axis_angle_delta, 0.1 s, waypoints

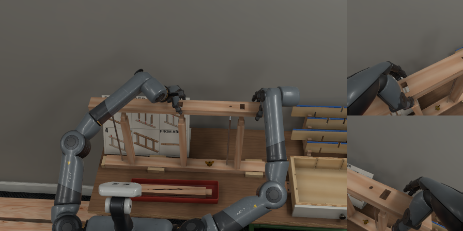R 637 -440 422, 0 36 -93, 100 0 0, 83, tips 17 -3 124, 28 96 125, 6 96 125, -13 40 67. L 635 -130 426, -1 -32 -95, -100 2 1, 51, tips 17 -18 124, 27 -85 124, 6 -85 124, -14 -43 56. Base. Camera -588 -267 1692, 68 9 -73, 8 -100 -5

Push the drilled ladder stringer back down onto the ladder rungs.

right position: -0.1 0.0 0.1; gripper: 6.3; thumb: 0.0 1.2 0.0; index: -0.1 -1.1 0.0; middle: 0.0 -1.1 0.0; ring: 0.0 0.0 -0.1
left position: -0.1 0.0 0.3; rotation: -0.07 -1.00 0.00 0.1; gripper: 3.6; thumb: 0.4 -3.1 -0.8; index: 0.1 1.6 -0.1; middle: -0.2 1.7 -0.4; ring: 0.0 0.0 0.0
base: 0.0 0.0 0.0
